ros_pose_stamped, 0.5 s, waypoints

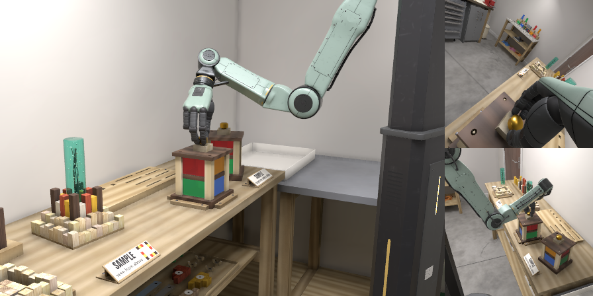R 417 344 181, 0 0 -100, -53 85 0, 30, tips 19 26 149, 30 75 150, 8 77 150, -13 49 80. Base. Camera -707 1273 467, 73 -65 -21, -67 -74 1
pose: {position: {x: 0.4169, y: 0.3436, z: 0.1806}, orientation: {x: -0.275, y: 0.961, z: -0.002, w: 0.000}}
gripper: {position: 0.0303}
thumb: {thumb_x: 0.0194, thumb_y: 0.0262, thumb_z: 0.1489}
index: {index_x: 0.0303, index_y: 0.0745, index_z: 0.1504}
middle: {middle_x: 0.0080, middle_y: 0.0766, middle_z: 0.1499}
ring: {ring_x: -0.0135, ring_y: 0.0486, ring_z: 0.0798}
base: {forward: 0.0000, left: 0.0000, turn_left: 0.000}

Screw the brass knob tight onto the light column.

pose: {position: {x: 0.4174, y: 0.3437, z: 0.1800}, orientation: {x: -0.273, y: 0.962, z: -0.003, w: -0.002}}
gripper: {position: 0.0233}
thumb: {thumb_x: 0.0194, thumb_y: 0.0289, thumb_z: 0.1484}
index: {index_x: 0.0306, index_y: 0.0689, index_z: 0.1493}
middle: {middle_x: 0.0080, middle_y: 0.0685, middle_z: 0.1500}
ring: {ring_x: -0.0135, ring_y: 0.0486, ring_z: 0.0799}
base: {forward: -0.0002, left: 0.0000, turn_left: 0.001}
